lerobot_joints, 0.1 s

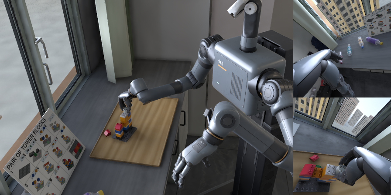R joints -5 29 -5 110 -9 -94 81, 465 -446 146, 4 -1 -100, 29 -96 2, 22, tips 17 26 123, 25 65 125, 6 66 124, -14 43 56. L joints 16 62 7 131 58 -97 36, 510 327 424, 0 0 -100, -100 0 0, 96, tips 17 13 122, 29 -106 123, 6 -107 125, -18 -107 121. Torso joints 736. Base. Camera 899 954 1240, -31 -76 -58, -91 42 -7
{"right_j1.pos": -4.9, "right_j2.pos": 28.7, "right_j3.pos": -4.9, "right_j4.pos": 109.9, "right_j5.pos": -9.3, "right_j6.pos": -94.0, "right_j7.pos": 81.2, "right_grip.pos": 23, "right_thumb_x.pos": 16.8, "right_thumb_y.pos": 26.3, "right_thumb_z.pos": 123.1, "right_index_x.pos": 25.1, "right_index_y.pos": 64.6, "right_index_z.pos": 124.6, "right_middle_x.pos": 5.6, "right_middle_y.pos": 65.7, "right_middle_z.pos": 123.8, "right_ring_x.pos": -13.6, "right_ring_y.pos": 43.2, "right_ring_z.pos": 56.0, "left_j1.pos": 16.5, "left_j2.pos": 61.5, "left_j3.pos": 7.3, "left_j4.pos": 130.9, "left_j5.pos": 57.7, "left_j6.pos": -97.0, "left_j7.pos": 36.3, "left_grip.pos": 100, "left_thumb_x.pos": 16.9, "left_thumb_y.pos": 12.7, "left_thumb_z.pos": 121.9, "left_index_x.pos": 29.1, "left_index_y.pos": -106.0, "left_index_z.pos": 123.5, "left_middle_x.pos": 5.6, "left_middle_y.pos": -106.9, "left_middle_z.pos": 124.6, "left_ring_x.pos": -18.0, "left_ring_y.pos": -107.0, "left_ring_z.pos": 121.0, "t1.pos": 736.1, "forward.pos": 0.0, "left.pos": 0.0, "turn_left.pos": 0.0}

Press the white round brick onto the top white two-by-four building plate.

{"right_j1.pos": -4.6, "right_j2.pos": 28.5, "right_j3.pos": -5.1, "right_j4.pos": 109.6, "right_j5.pos": -9.0, "right_j6.pos": -94.6, "right_j7.pos": 81.0, "right_grip.pos": 10, "right_thumb_x.pos": 16.8, "right_thumb_y.pos": 27.3, "right_thumb_z.pos": 123.1, "right_index_x.pos": 25.1, "right_index_y.pos": 64.6, "right_index_z.pos": 125.6, "right_middle_x.pos": 5.6, "right_middle_y.pos": 64.7, "right_middle_z.pos": 123.8, "right_ring_x.pos": -13.4, "right_ring_y.pos": 42.8, "right_ring_z.pos": 56.4, "left_j1.pos": 16.9, "left_j2.pos": 61.6, "left_j3.pos": 6.9, "left_j4.pos": 130.7, "left_j5.pos": 57.8, "left_j6.pos": -97.1, "left_j7.pos": 36.4, "left_grip.pos": 100, "left_thumb_x.pos": 16.9, "left_thumb_y.pos": 12.7, "left_thumb_z.pos": 121.9, "left_index_x.pos": 29.1, "left_index_y.pos": -106.0, "left_index_z.pos": 123.5, "left_middle_x.pos": 5.6, "left_middle_y.pos": -106.9, "left_middle_z.pos": 124.6, "left_ring_x.pos": -18.0, "left_ring_y.pos": -107.0, "left_ring_z.pos": 121.0, "t1.pos": 735.4, "forward.pos": 0.1, "left.pos": 0.0, "turn_left.pos": 0.0}
